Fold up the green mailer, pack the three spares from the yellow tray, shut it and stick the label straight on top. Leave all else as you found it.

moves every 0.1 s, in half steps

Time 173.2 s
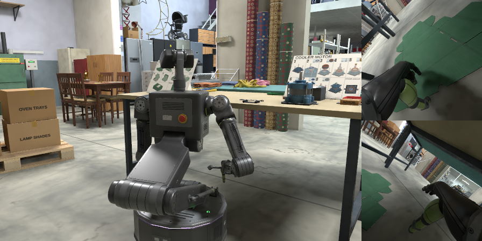C510 R567665677506584554510445583096t515488623i521606624m504606625r487607622l472605602e570611561 L467739707500600501470501405044t513494621i515414621m506456575r490460566l479461560e444626652

L500510496t498498500
hold
Lt500498499i500497501
Li500496501
Lt499498499
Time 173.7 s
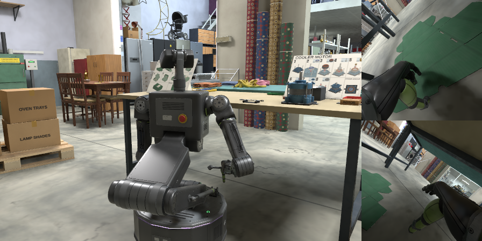C510 R567665677506584554510445583096t515488623i521606624m504606625r487607622l472605602e570611561 L467739707501600501470501405042t512492620i515414621m506456575r490460566l479461560e444626652

L500508500t502501501i500496502
L502508506t503502501
L503510508t501502501i500494502
L503510510t501501500i500491501
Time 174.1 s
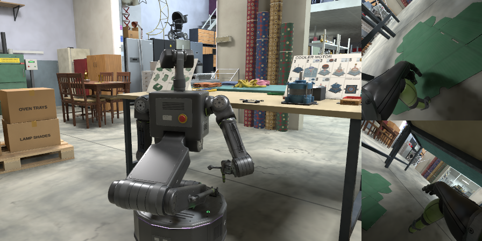C510 R567665677506584554510445583096t515488623i521606624m504606625r487607622l472605602e570611561 L468739708501600501470501405042t513495621i515420622m506456575r490460566l479461560e445625654

L505510508t501499500i500487501
L505510508496500502500i500484501
L504510506i499481501
Lt500496500i499481500
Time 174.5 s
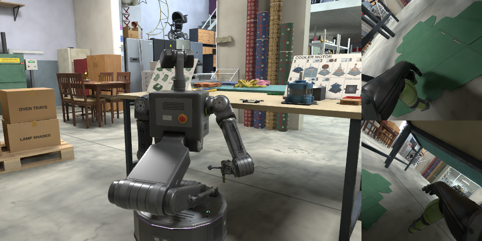C510 R567665677506584554510445583096t515488623i521606624m504606625r487607622l472605602e570611561 L468739710500600501469501405046t514497621i516416622m506456575r490460566l479461560e446625656

Lt500495500i499484500
Li499484499
Lt501496499i499494495
L502510496t501497499i499500493
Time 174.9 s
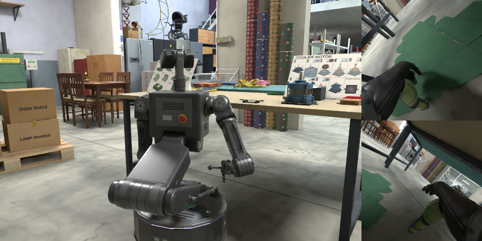C510 R567665677506584554510445583096t515488623i521606624m504606625r487607622l472605602e570611561 L468739710500600500469500405048t514496621i515409621m506456575r490460566l479461560e446625656

Li500508493
L504504494i500508493
Li501506493
L504504496t501487499i501507501m500500499r500500499l500500499
